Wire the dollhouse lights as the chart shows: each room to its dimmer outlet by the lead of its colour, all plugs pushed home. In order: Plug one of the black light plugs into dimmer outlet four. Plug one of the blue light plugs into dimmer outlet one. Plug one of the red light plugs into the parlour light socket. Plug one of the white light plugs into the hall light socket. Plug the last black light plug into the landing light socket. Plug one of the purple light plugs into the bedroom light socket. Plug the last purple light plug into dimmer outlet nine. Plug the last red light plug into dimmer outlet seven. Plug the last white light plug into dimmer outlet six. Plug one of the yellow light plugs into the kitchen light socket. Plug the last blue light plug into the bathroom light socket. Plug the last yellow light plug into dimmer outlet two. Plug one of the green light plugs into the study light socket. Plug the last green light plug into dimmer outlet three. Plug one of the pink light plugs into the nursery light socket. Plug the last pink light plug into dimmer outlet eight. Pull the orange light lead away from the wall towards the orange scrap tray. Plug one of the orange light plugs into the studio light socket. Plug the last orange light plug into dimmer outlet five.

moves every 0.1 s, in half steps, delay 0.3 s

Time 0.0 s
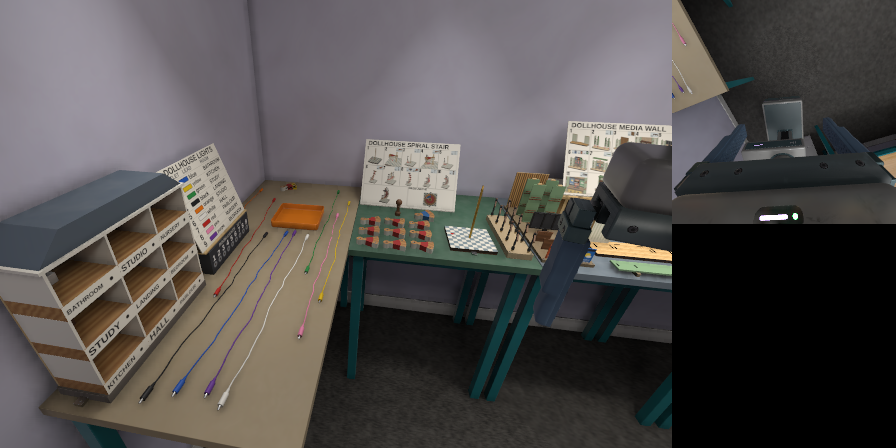C529 R550547286500600499591500459110e507497210

hold
B502500500
B506500499
B513500499
B519500498
B526500497
B532500496
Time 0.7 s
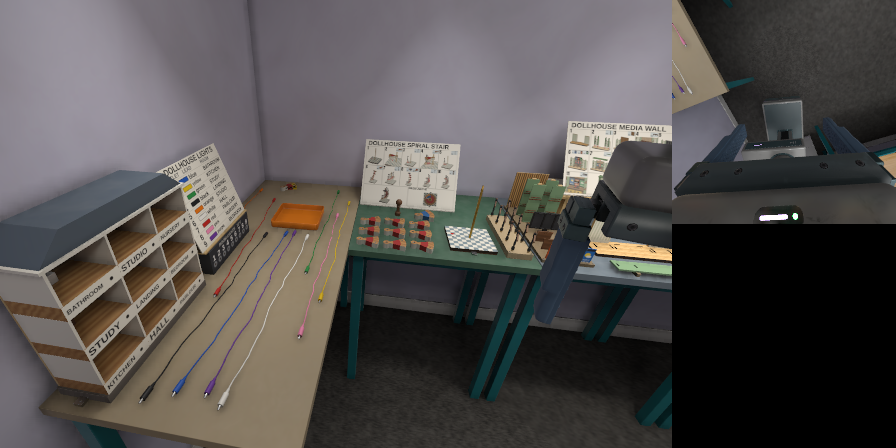C529 R551546287500600500591500459110e508497212

B539500495
B545500495
B550500495
B555500494
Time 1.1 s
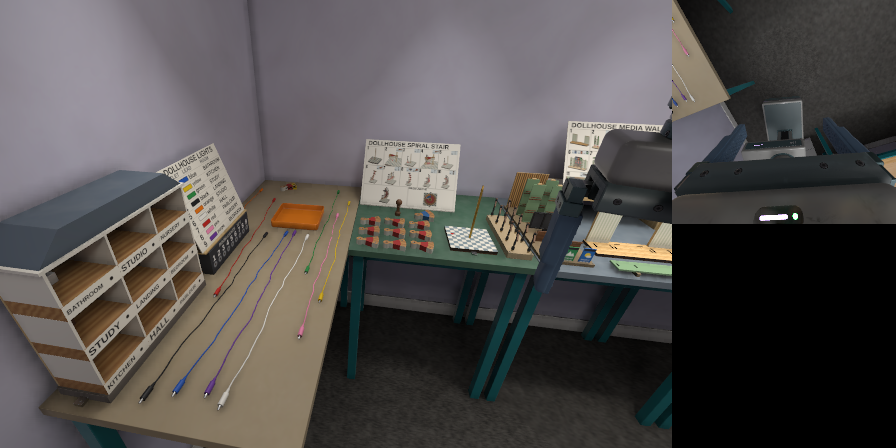C529 R557546298500600500591500458110e513497223

B559500494
B564499493
B568499493
B571499493
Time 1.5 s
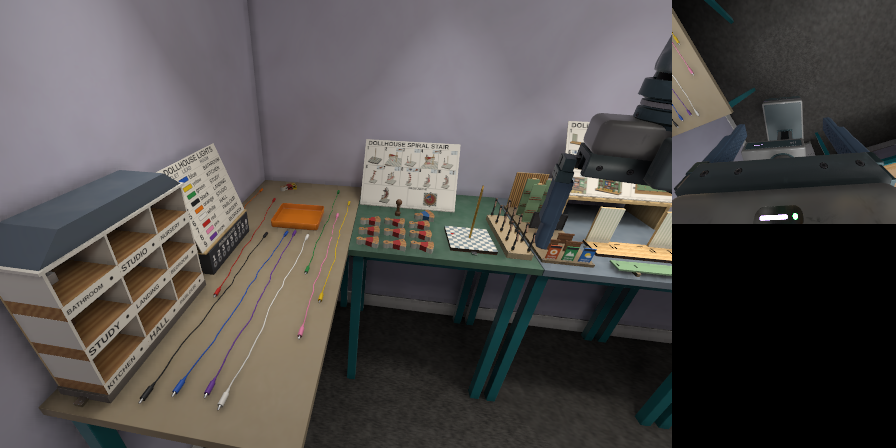C529 R568546317500600500590500457110e523497242

B574500495
B576500494
B578499492
B578499491
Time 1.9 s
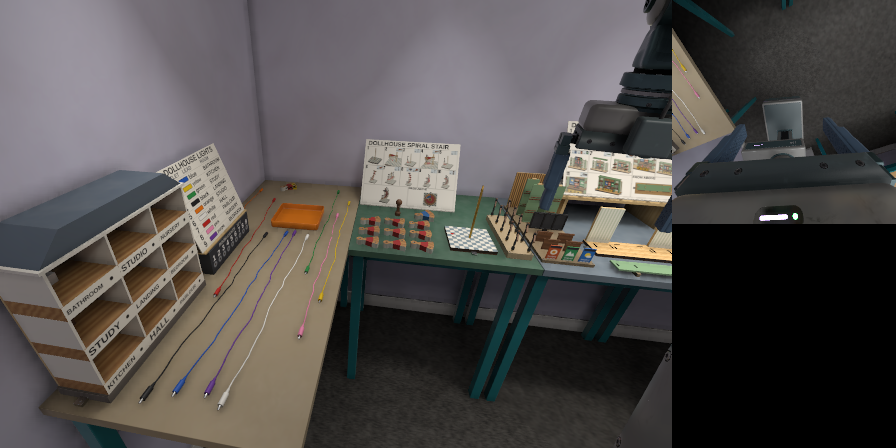C529 R582547341500600500589500455110e536497267

B579499492
B579500494
B579499493
B577499493
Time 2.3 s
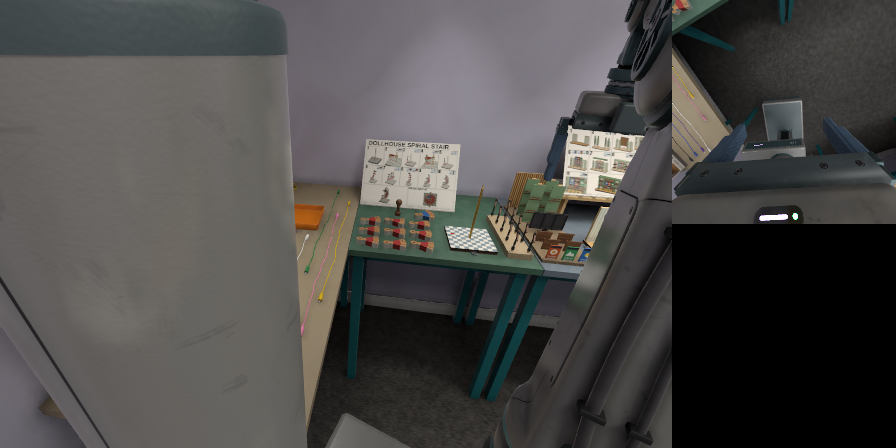C529 R599547368500600500588500453110e551497295

B576499492
B573500494
B571500494
B567500494
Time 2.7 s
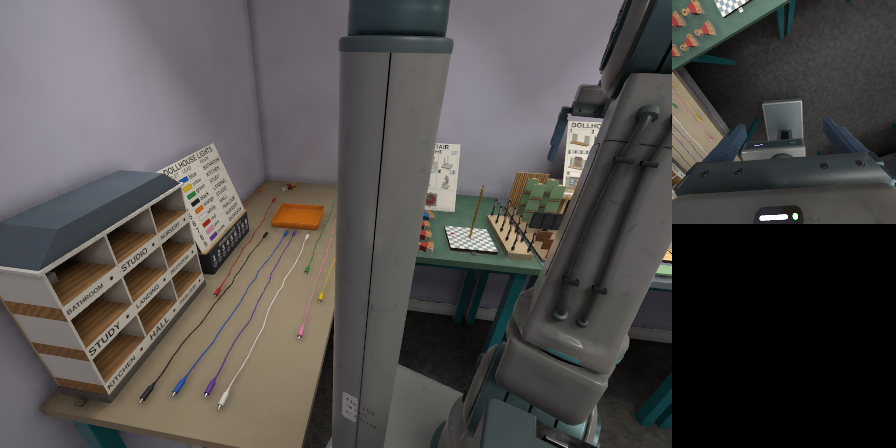C529 R617547394500600499587500451110e567497322

B563499493
B559499493
B554500495
B549500497
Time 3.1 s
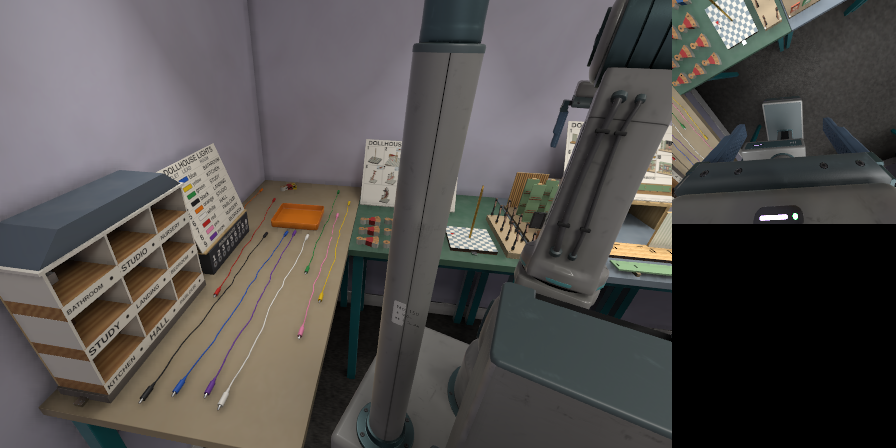C529 R632547417500600499586500450110e581497345

B543500497
B538500496
B532500497
B525500497
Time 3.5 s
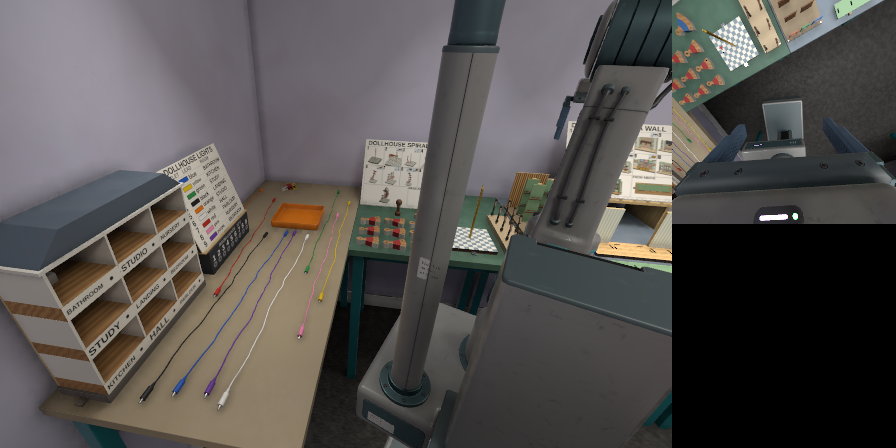C529 R644547433500600499586500448110e592497363

B518500497
B512500498
hold
B502500503
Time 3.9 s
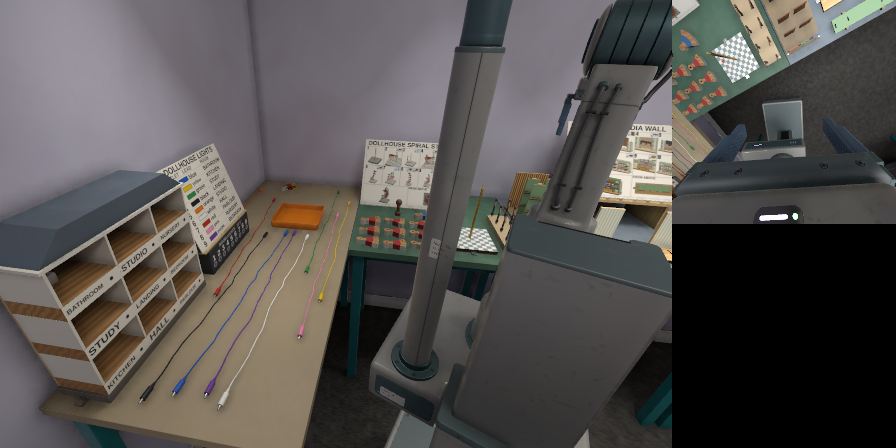C529 R650547442500600499585500448110e598497372

B502500509
B504500517
B506500525
B507500532
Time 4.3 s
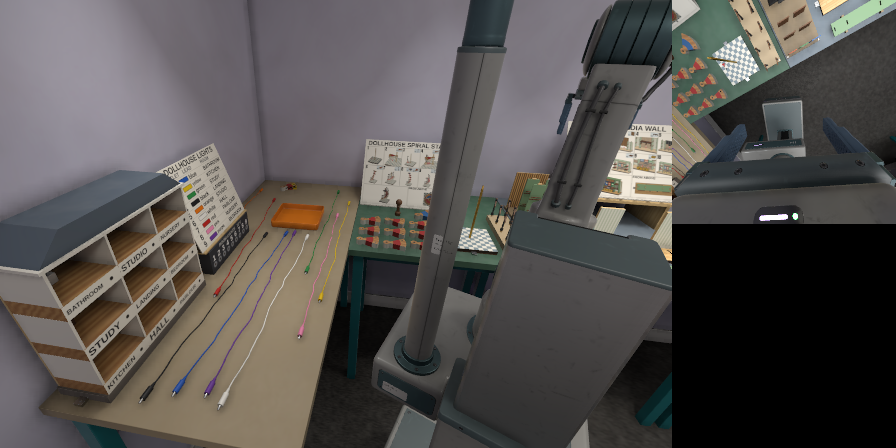C529 R650546443500600500585500448110e598497373

B509500539
R499500502 B511500546
B513500552
B514501558
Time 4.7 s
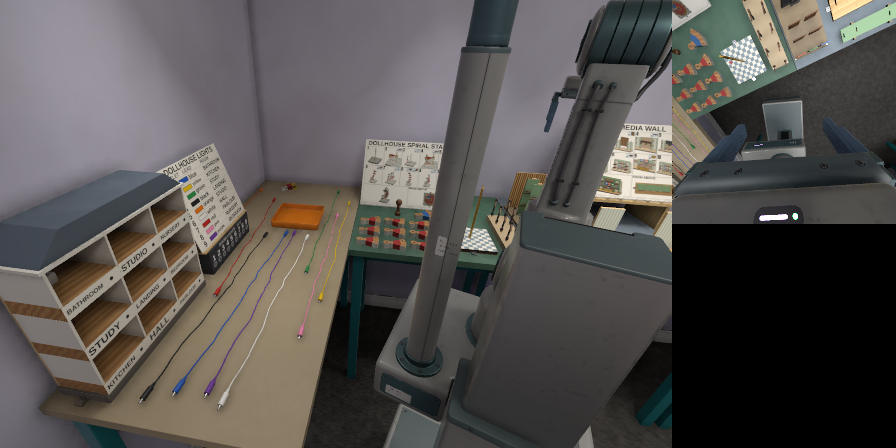C529 R644547451500600500589500455110e597497377

R498500499 B515501564
B516501569
R497500501 B518501573
B519501578
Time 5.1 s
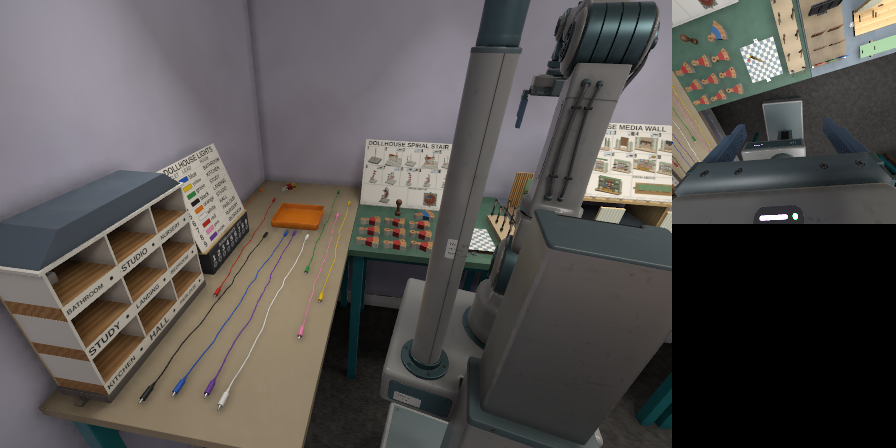C529 R629547465500600499595500470110e595497385

B520501582
B520502586
B521502589
B521502591
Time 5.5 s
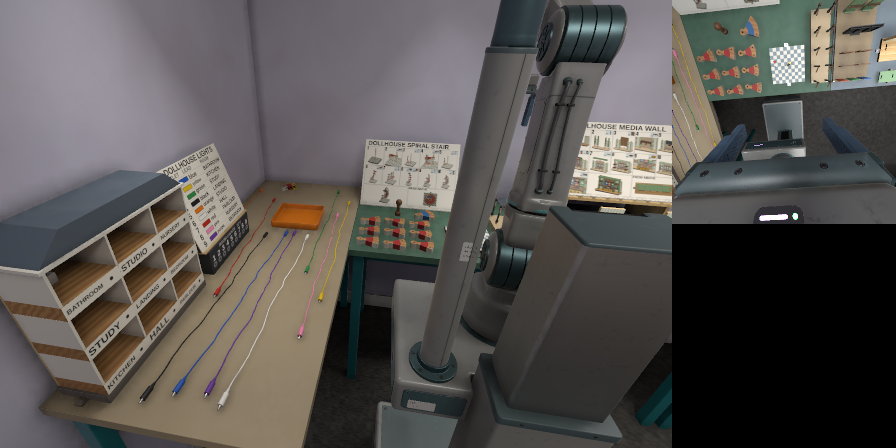C529 R606547480500600499600500490110e590497394

B522502591
B522502592
B522502593
B522502593
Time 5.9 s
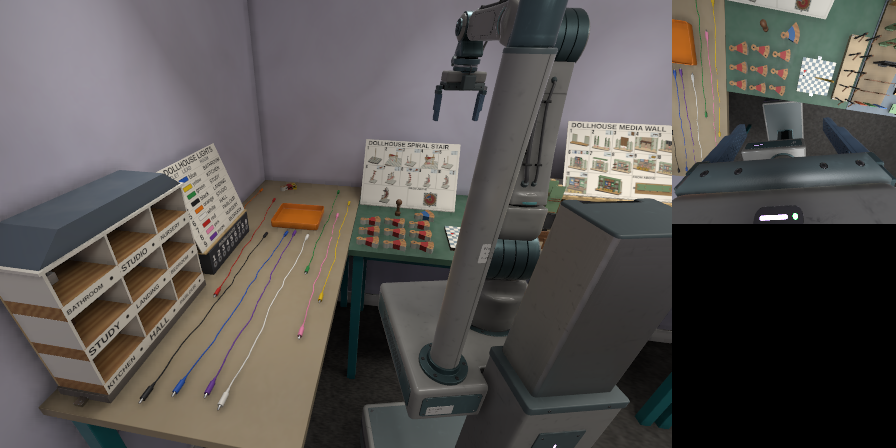C529 R576547490500600499599500515110e582497403

B522502592
B522502590
B521502587
B520502584
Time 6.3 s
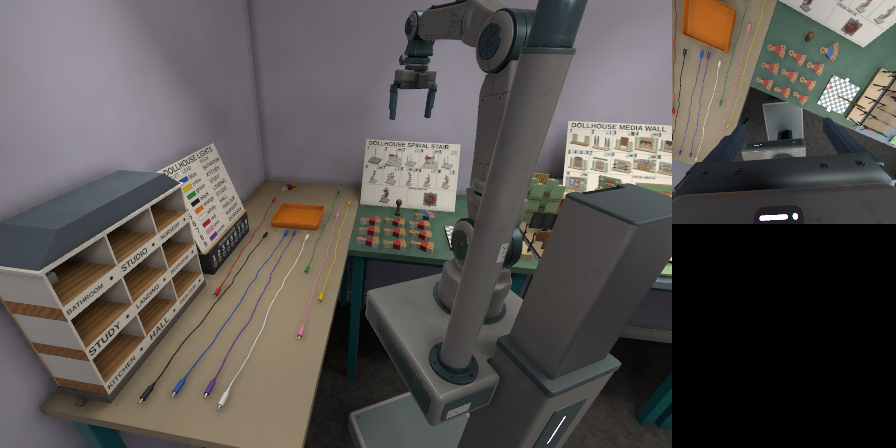C529 R543547492500600500592500540110e571497409

B519502581
B519502577
B518502572
B516502567
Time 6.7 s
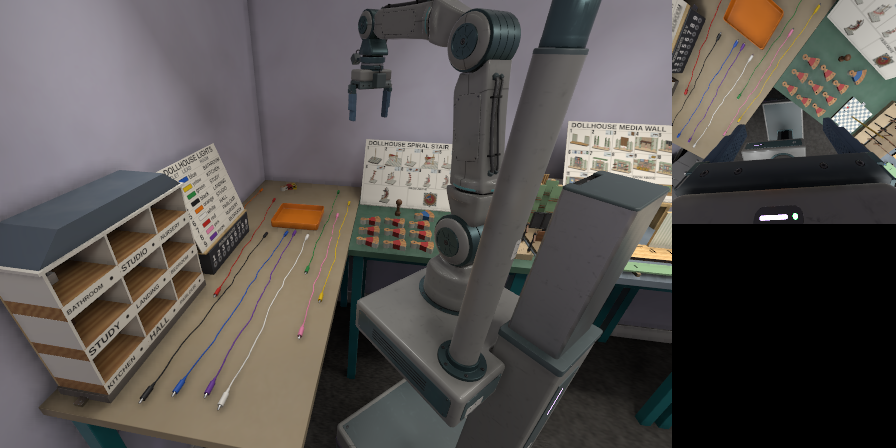C529 R513547487500600500579500561110e560497413

B515502562
B514502557
B513502550
R500500502 B510501543
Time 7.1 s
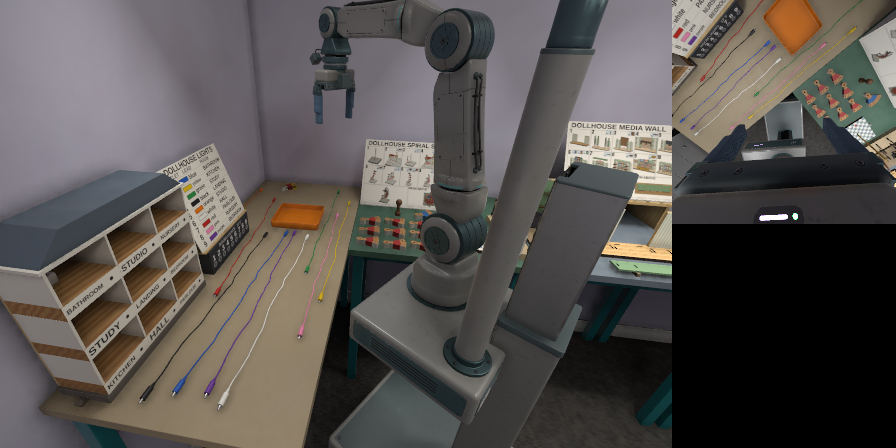C529 R490547477501600500566500575110e550497414

B509501537
B507501531
R502500501 B506501525
B504501517
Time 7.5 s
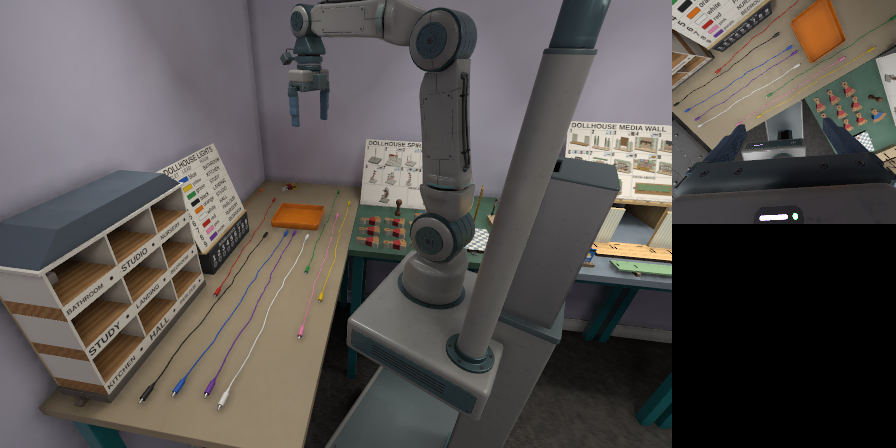C529 R476547469501600500556500583110e544497414

R504498501 B502501511
hold
hold
hold
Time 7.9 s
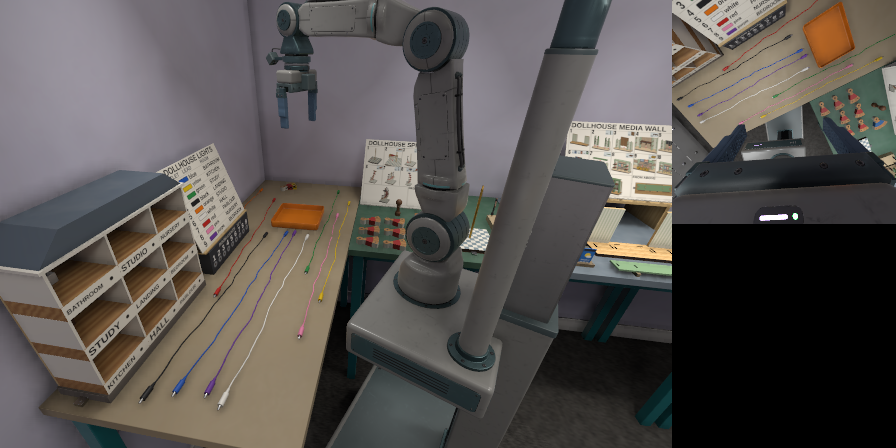C529 R470547465501600500551500586110e541497413

hold
B500500500 E499500
E483505
E455515
E421526
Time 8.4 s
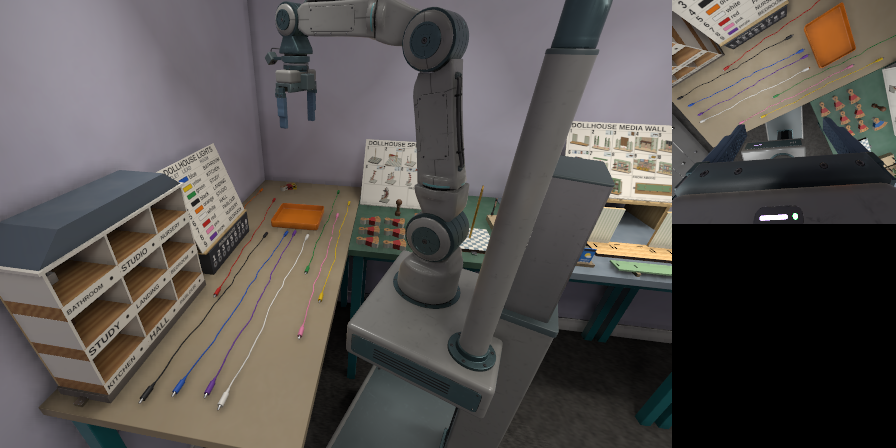C529 R470547465501600500551500586110e541497413

E397534
E392536
E410530
hold
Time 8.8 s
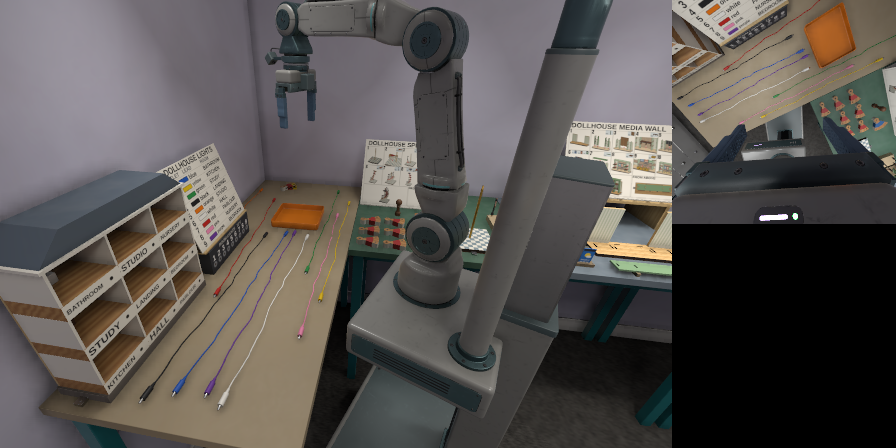C529 R470546465501600500551500586110e541497413

hold
hold
hold
hold
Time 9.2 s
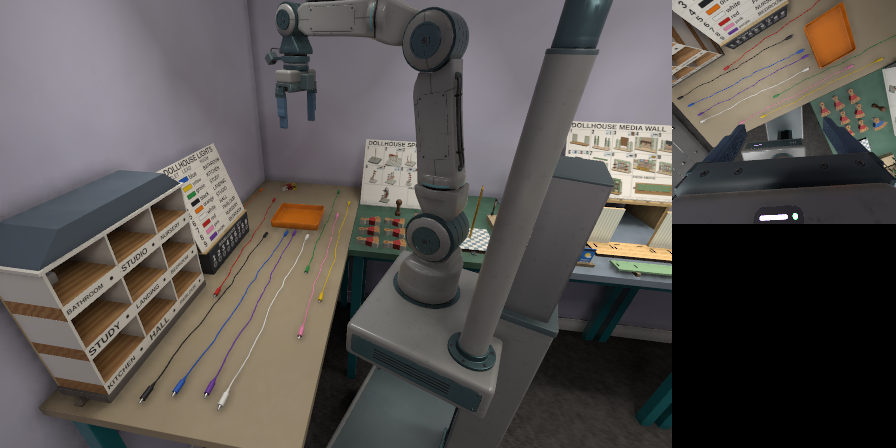C529 R470546465501600500551500586110e541497413

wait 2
R495512505502504502460
R488530511503510505460
R478556521506518511460
R469574529511524514460
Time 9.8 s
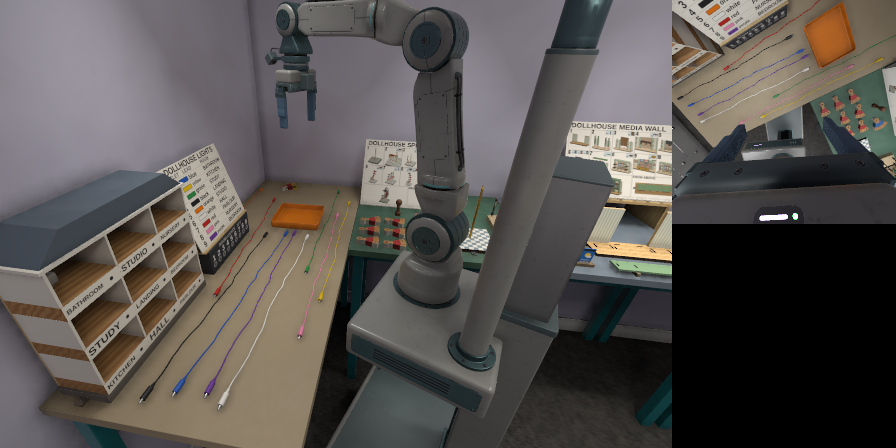C529 R470547465500600500551500586110e541497413

R464588534514528518460
R460594536516530517482
R461598538516530517500
R460598536518530517500
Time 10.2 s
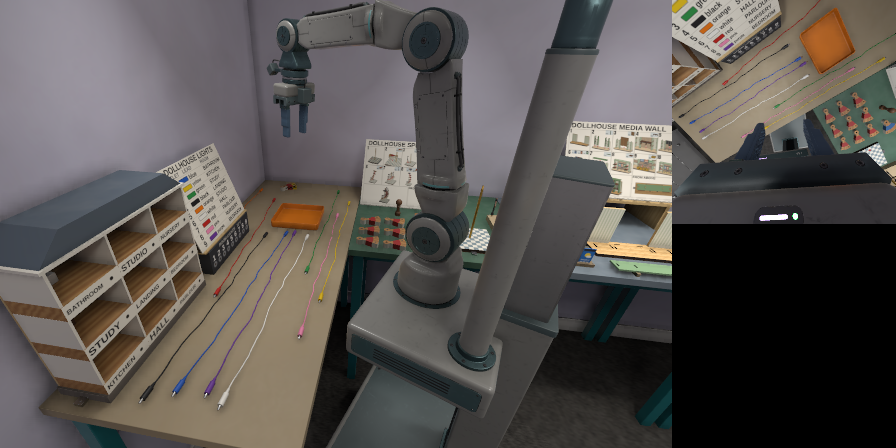C529 R465559469493600506562500578028e540498414

R460598536519532515500
R460598534519532515500
R458600537519530515500
R460598536521530512500
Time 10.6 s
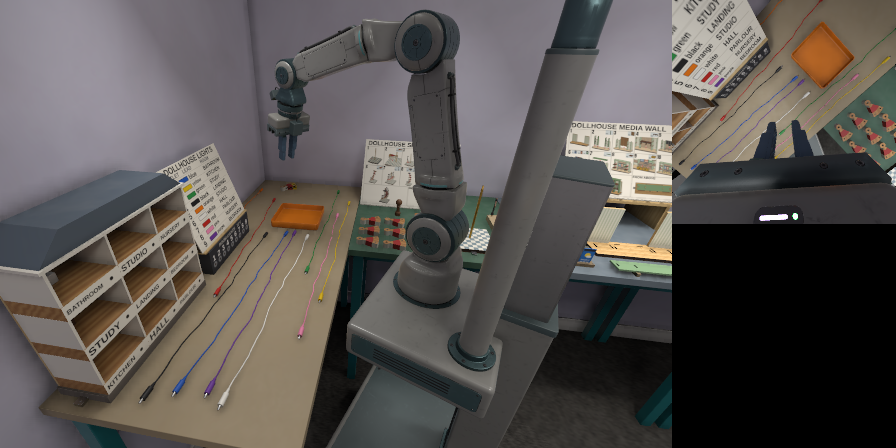C529 R458578477484597519577500563021e535499417

R460598534522532510500
R460598533522532510500
R460600534522530510500
R460598534524530507500
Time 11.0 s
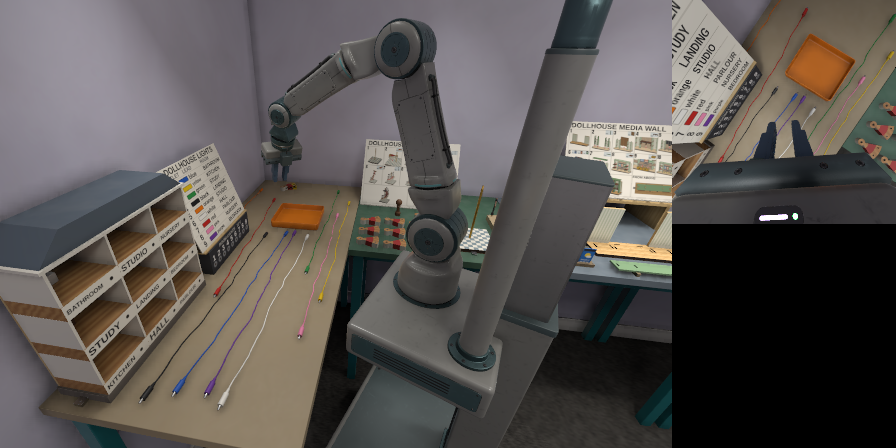C529 R450598484482592536589500545021e523503421

R457598531524532507500
R454598527524532506500
R458596525523530504500
R462588522523528502500
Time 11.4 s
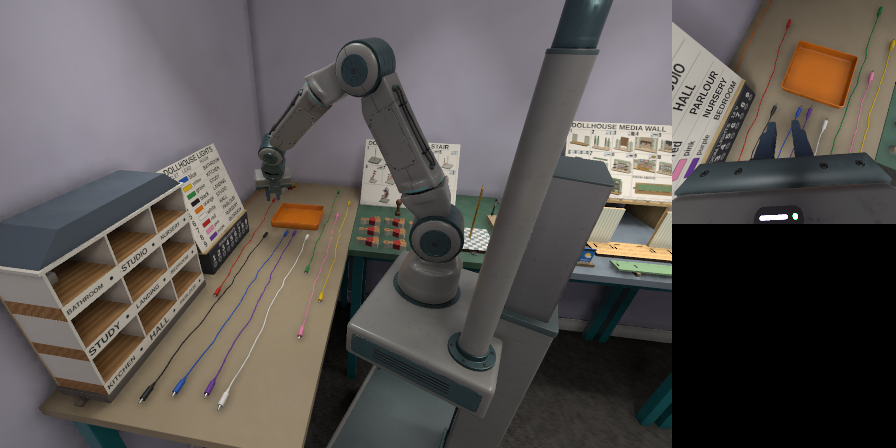C529 R442618490487584552597500525021e501514418

R471568516519522502500
R480544510515514501500
R491520506
R496506503502502500500
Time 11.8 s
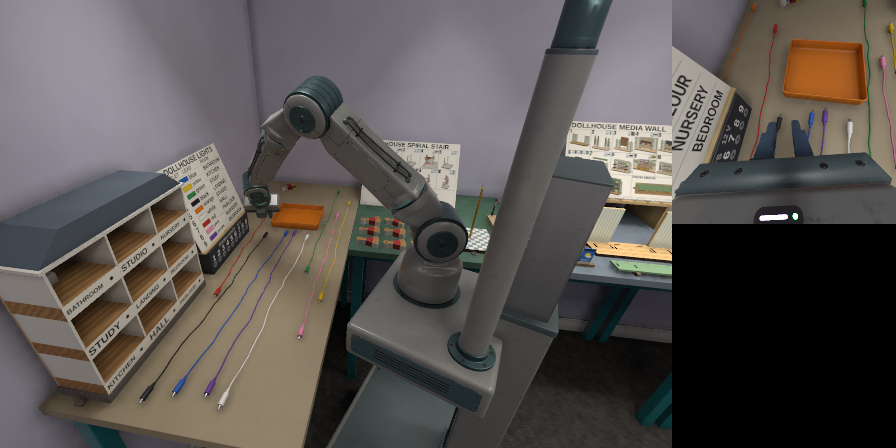C529 R434637495497575566600500505021e479534409

R500500502
hold
hold
R499512506
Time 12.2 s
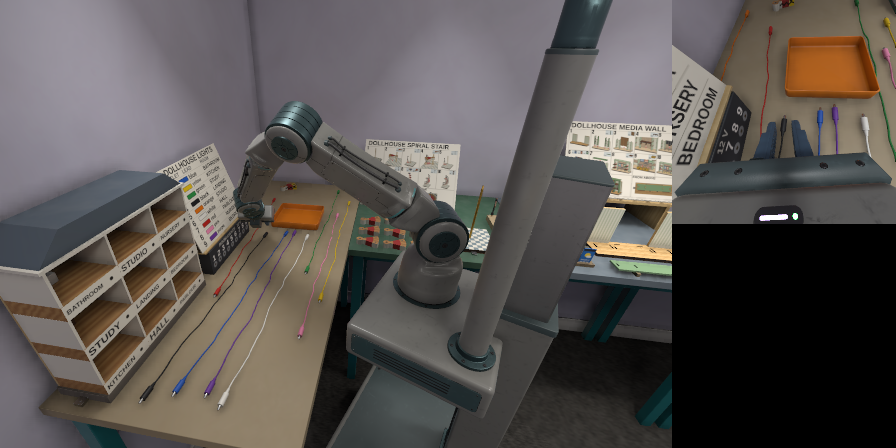C529 R432641496500572569600500500021e476538408

R497528517500502500500
R495546525
R494556530500502498500
R496554523
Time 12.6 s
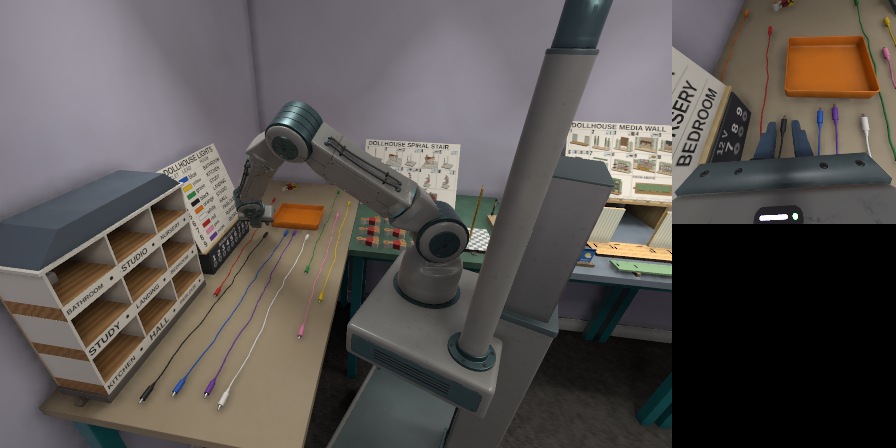C529 R432642496500572569600500500021e474541409

R498546513
R498532502
R500518500
R500508502
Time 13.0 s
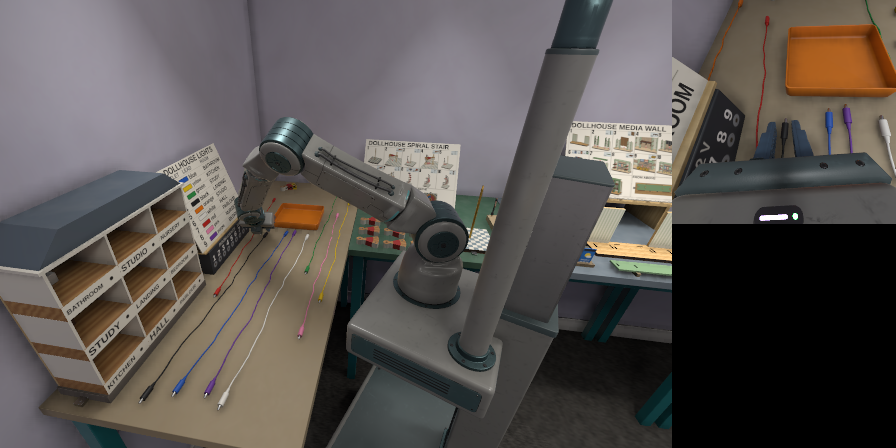C529 R431653501502572569600499499021e470550412

hold
hold
R500498500500500500479
hold
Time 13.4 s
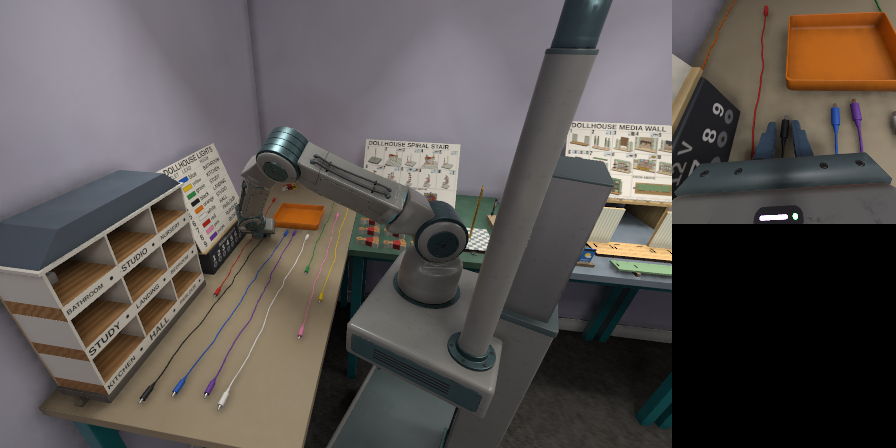C529 R431656502501572569600499499021e469552412

hold
hold
hold
hold
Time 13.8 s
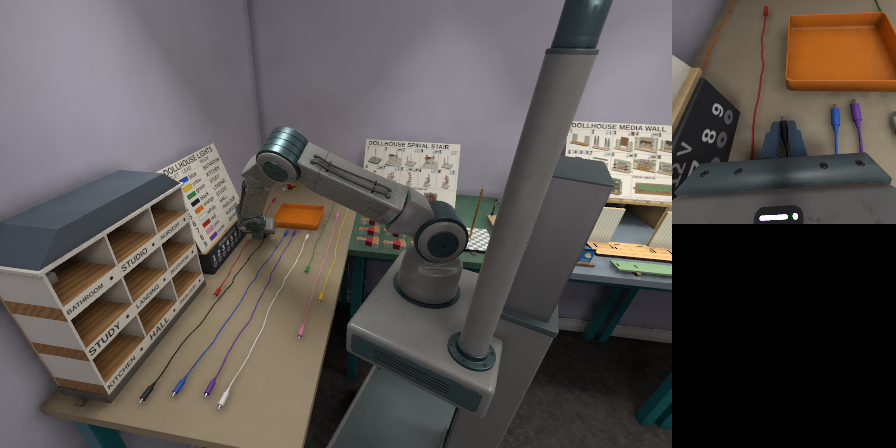C529 R431656502501572569600499499011e469552412

R506490499
R512480498
R521464492496494501500
R526456487492484500500
R531452480485472499500
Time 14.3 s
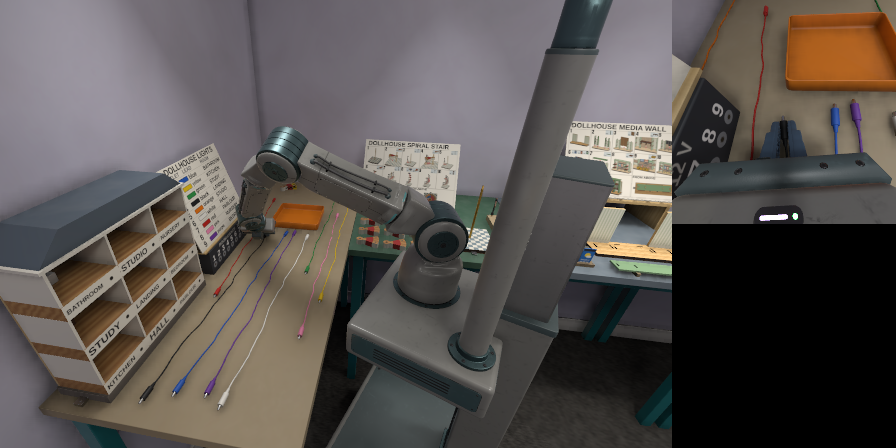C529 R431655502501572569600499499010e469550412

R529460472479460498500
R517472460475452495500
R504482450476448494500
R488490439482446493500
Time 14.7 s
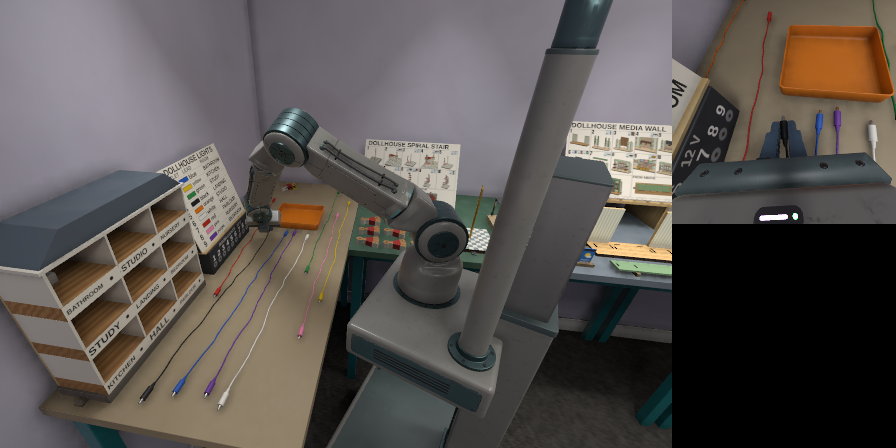C529 R437646497490578561599499517010e478535413

R478498431487444494500
R473500428491444496500
R473500428498444498500
R473504428503442504500
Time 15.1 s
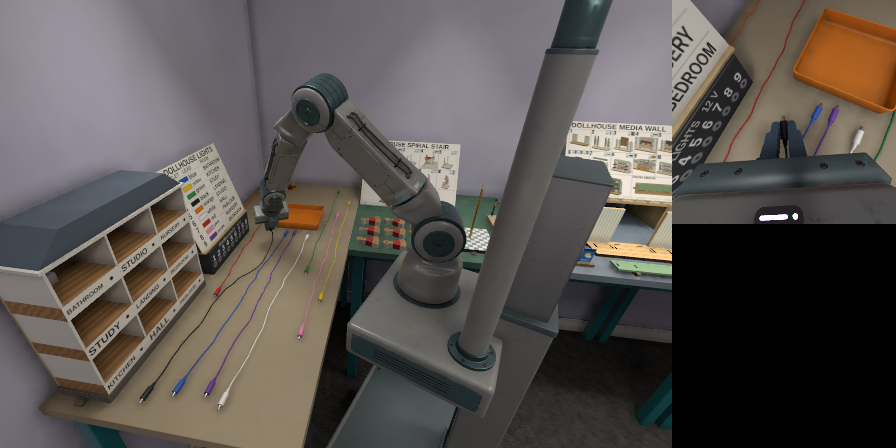C529 R437643488476585546588499548010e491523423

R470508433505442507500e469510429
R466516450509446513500e450532424
R459522467510448518500e442548444
R454528485511450522500e442560475
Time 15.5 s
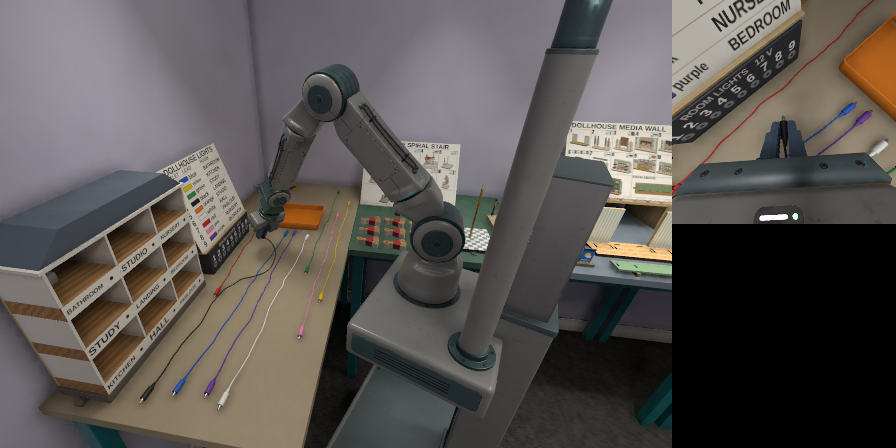C529 R431644473460586532562500578010e491522417

R456530494509454523500e449562500
R465526497506464519500
R477518498503476514500
R489508498502488508500
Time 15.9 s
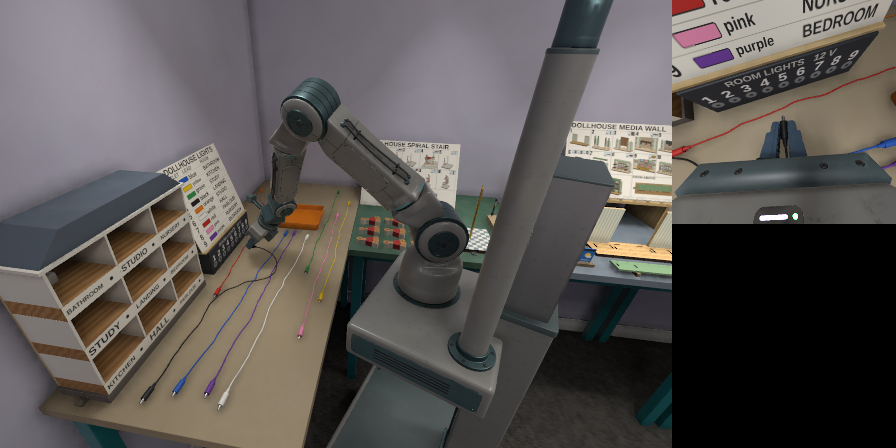C529 R423649467440578519530500595010e480533410

hold
hold
hold
hold
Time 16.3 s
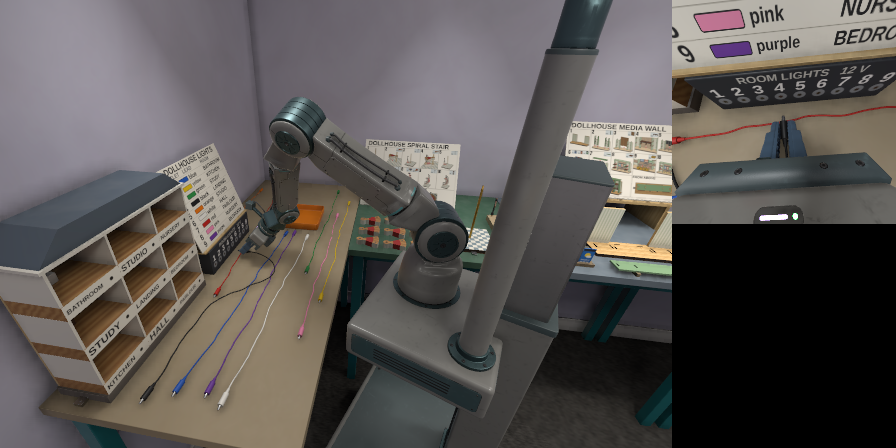C529 R419652466432572511516500599010e477537412

hold
R492498502500500498500
R482496504
R475494505499500496500
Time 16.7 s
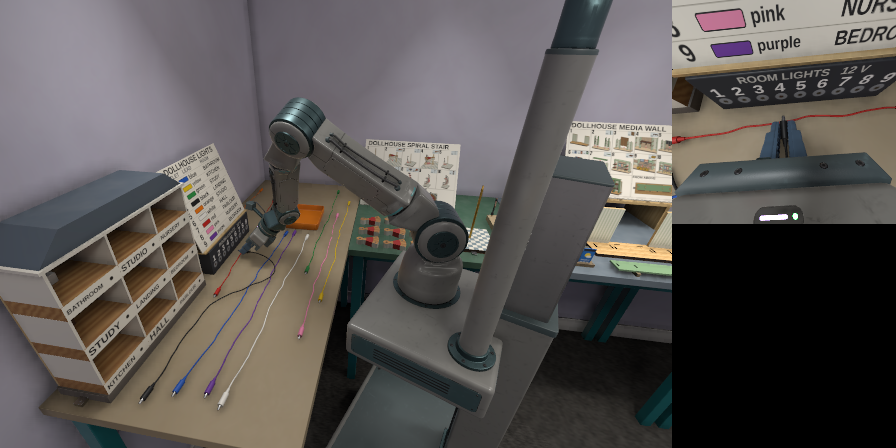C529 R419652466432572511516500599010e477537412

R470494504499500496500
R472494504499500496500
R476496503
R478498504
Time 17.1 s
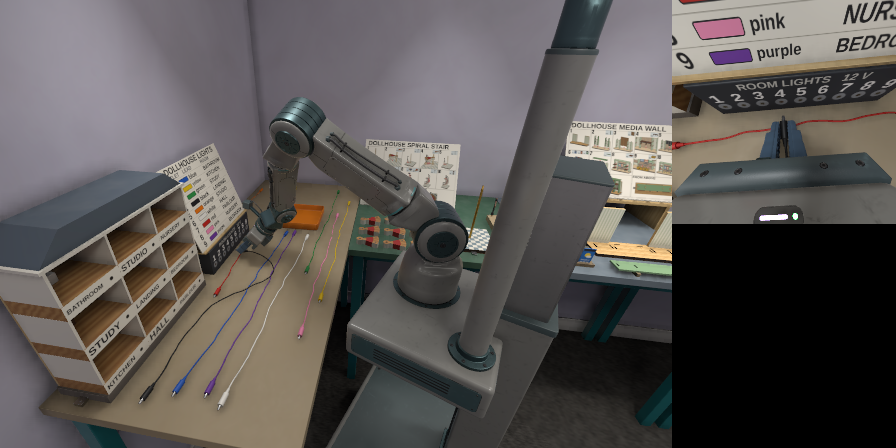C529 R416651467433574511516500599010e477537414

R480500504
R480500504
R478500504e491512496
R476500505e491512496
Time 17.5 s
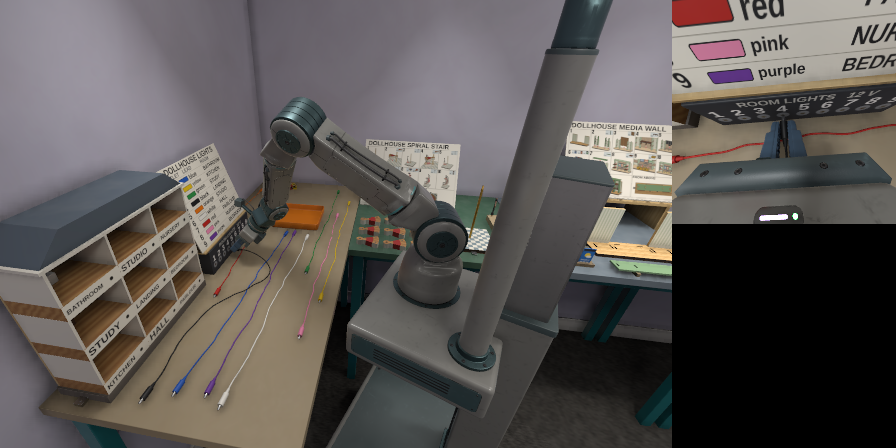C529 R411651468434575510516500599010e477538415

R476500505
R480500504
hold
hold
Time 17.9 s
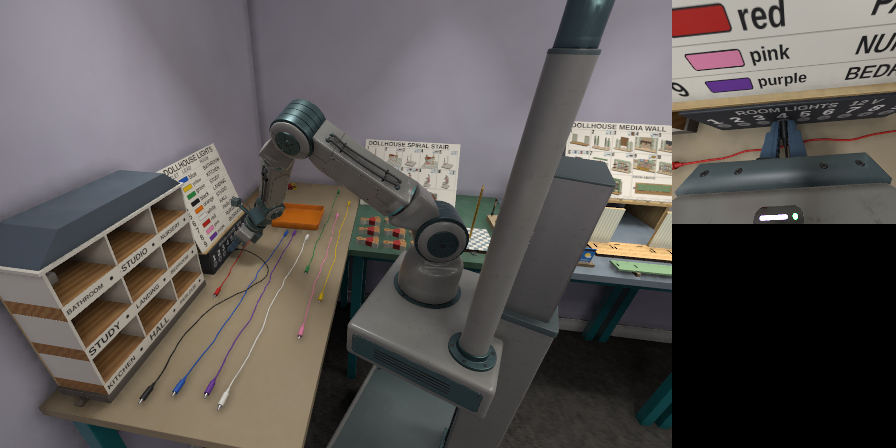C529 R409651468435576510516500599010e476539415

R478500504
R476500505
hold
hold
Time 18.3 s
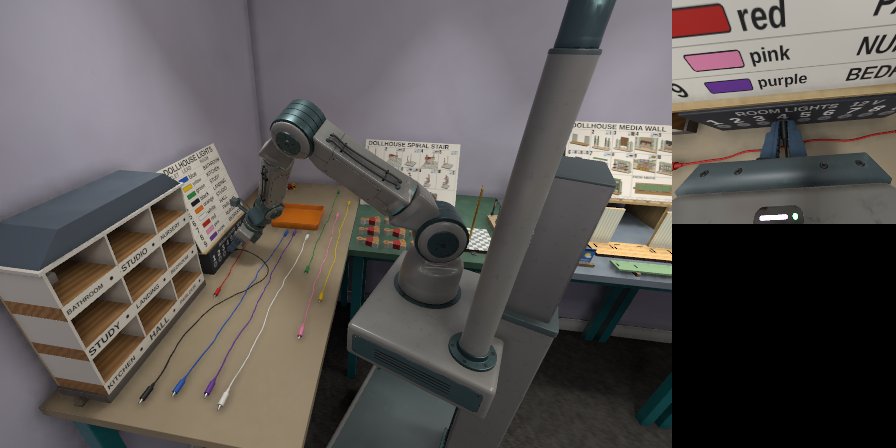C529 R409651468436576510516500599010e476538415

R490500502
R500500500
R504500499
R502500500500500502510
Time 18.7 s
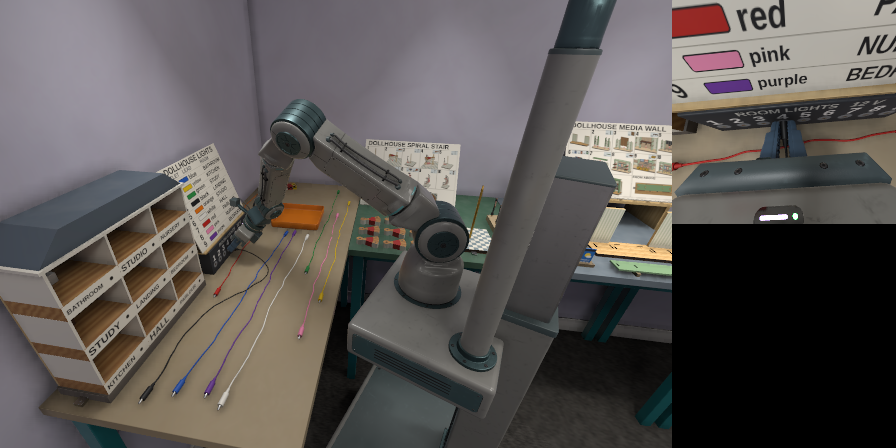C529 R409651468436576510516500599010e476538415

R502500500500500500508
hold
hold
hold
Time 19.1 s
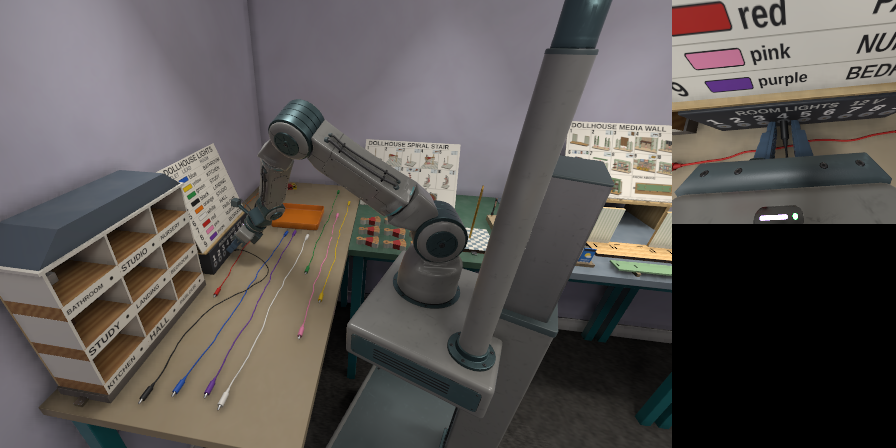C529 R409651468435575511516500599020e476538414

hold
hold
R508494498
R516488499
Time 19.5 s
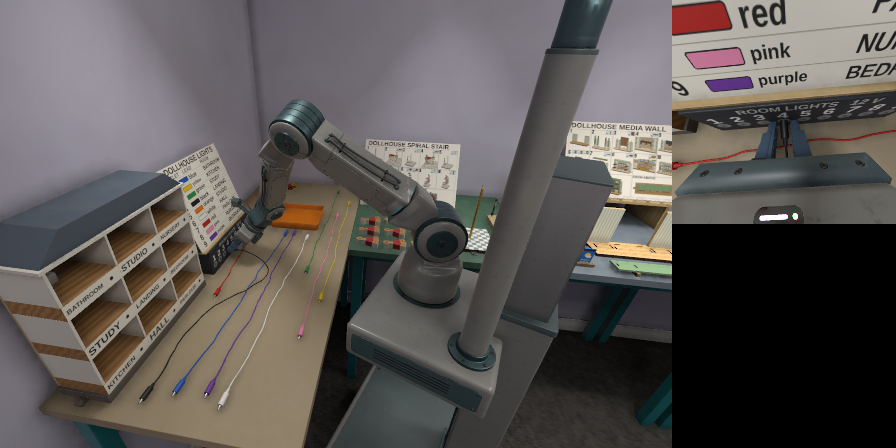C529 R409651468435575511516500599018e476538414

R530480496500502500500
R542474496500506500500
R553472498500518502500
R558474503500530502500
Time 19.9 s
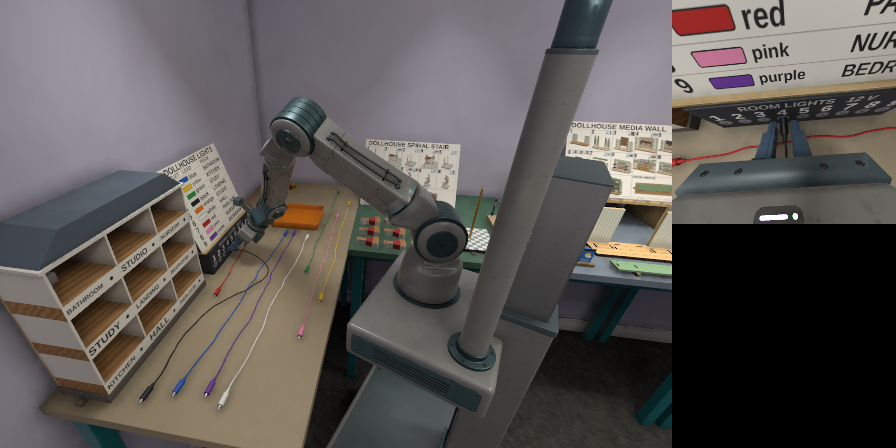C529 R412649467435575511516500599018e478536414

R560482504500542500500e516474448
R561484508500550500500e512482436
R560486513500554500500e507490433
R557488521500556500500e504496440
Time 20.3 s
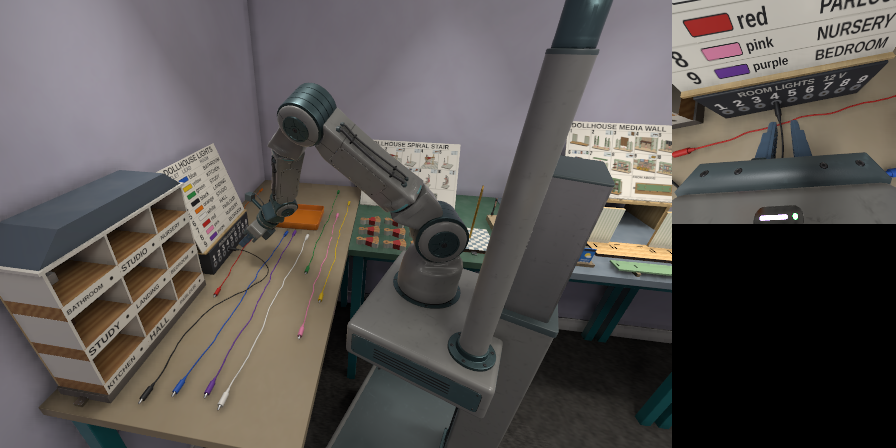C529 R424644468437574523534500594018e483529407

R549492533502556500500e498506451
R541496543502556500500e490516461
R535498552502554500500
R532498559500554502500
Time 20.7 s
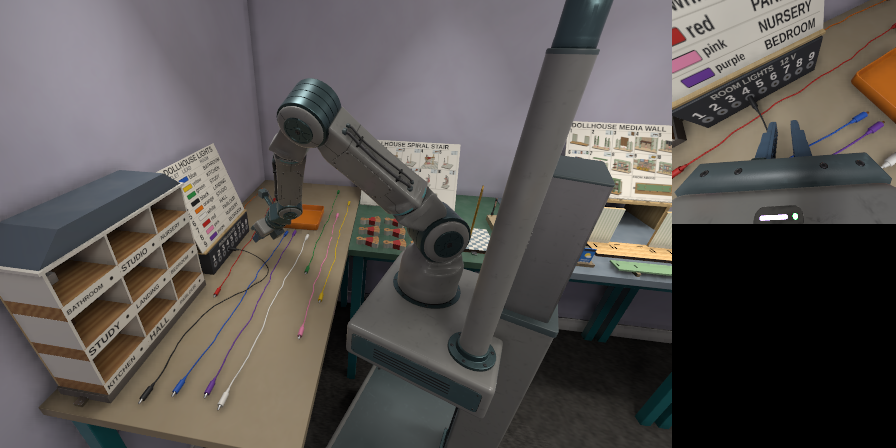C529 R435641472450574545567500574018e484528396

R531498561502556502500
R531498561502556500500
R530502557502554500500
R529506555502554500500
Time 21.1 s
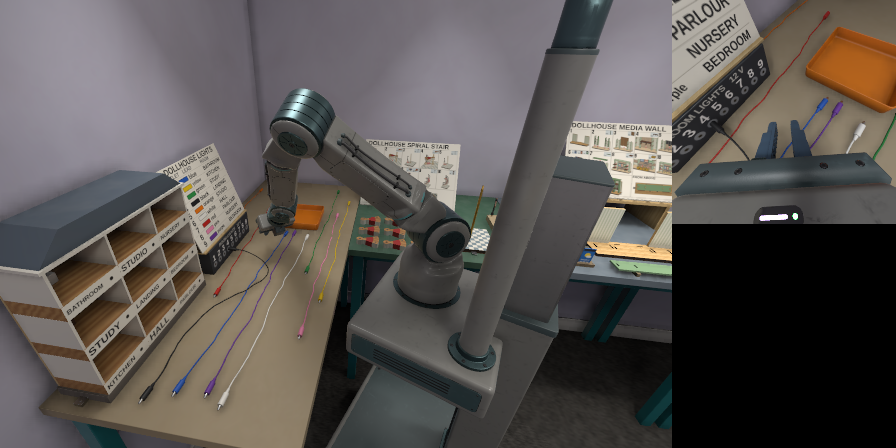C529 R442641484471573561590500544018e480533392

R524514548502552500500
R518520539502548500500
R514522528500536500500
R509518516500524500500
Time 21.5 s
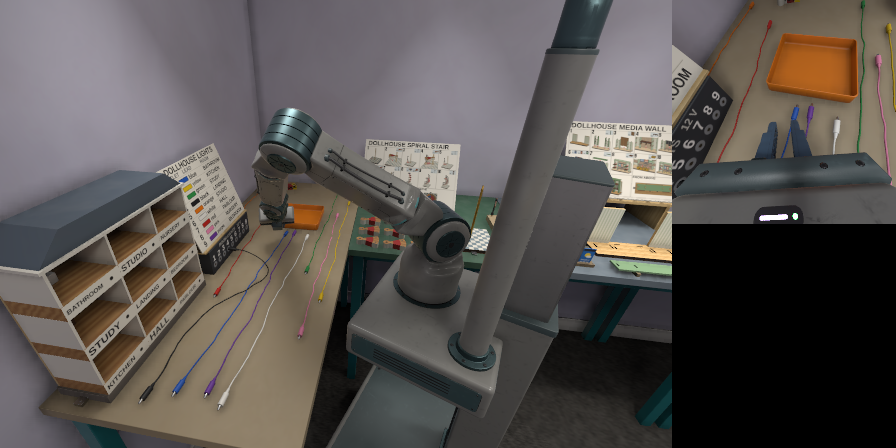C529 R447642494496572569600499507018e474542392

R506508509500512500500
hold
hold
hold
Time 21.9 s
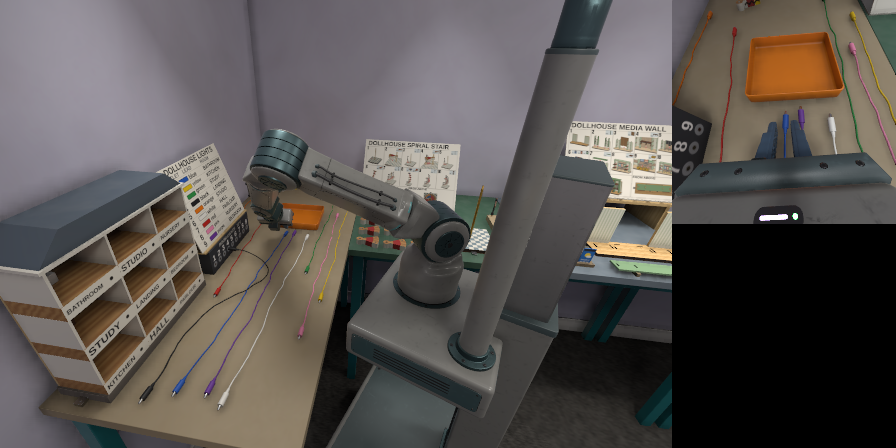C529 R449645499509572568599499488018e470549394

R502508508
R504518518
R504530528
R504538530
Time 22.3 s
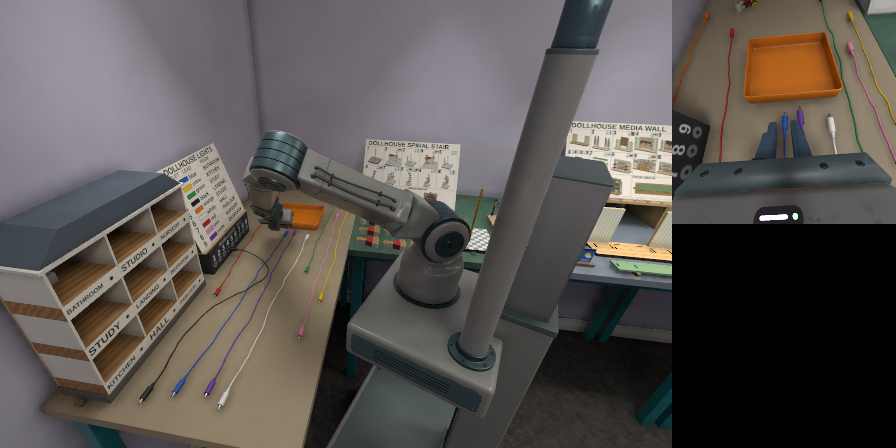C529 R449646499509572568599499488018e469550394

R504540522
R502534510
R498524502
R500514500
